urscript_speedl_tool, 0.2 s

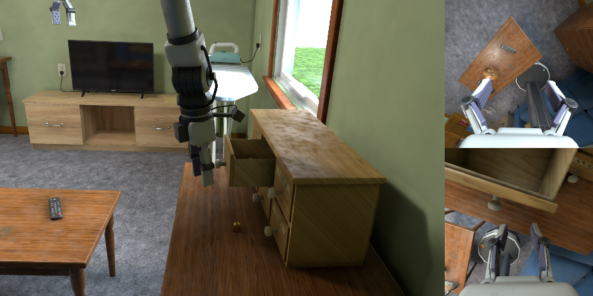R -29 347 744, 11 99 5, 42 0 -91, 44. L -530 81 1316, 0 100 0, 72 0 -69, 96. Camera 467, 1 36 93, 100 -4 0

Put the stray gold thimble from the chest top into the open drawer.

speedl(in_tool([-0.032, 0.133, 0.028, 0.09, -0.07, -0.69]), a=5) # right
rq_move(138) # right
speedl(in_tool([0.000, 0.004, -0.001, 0.00, 0.00, 0.00]), a=5) # left
rq_move(0) # left
